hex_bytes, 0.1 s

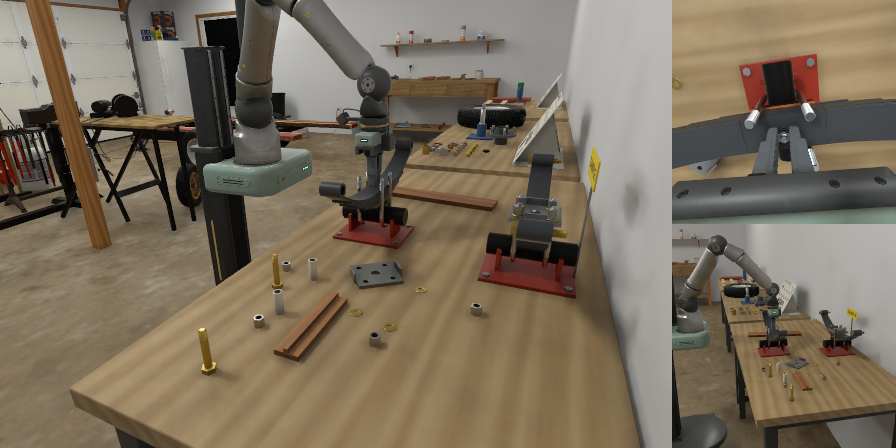R 85 276 974, 0 100 0, 49 0 87, 12. Base. Camera 1216, -1 37 93, 100 3 0

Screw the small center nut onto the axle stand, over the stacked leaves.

800800800802800A98FFE800800800
